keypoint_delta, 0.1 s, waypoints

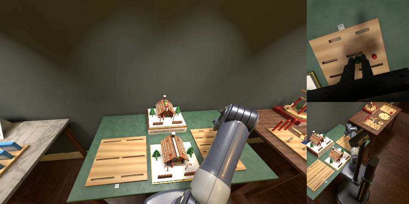R 511 672 544, -1 99 14, 100 0 8, 17. Base. Camera 782, 0 59 81, 100 0 0

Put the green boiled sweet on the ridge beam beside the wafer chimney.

R451468482504499500495500500 B500500500
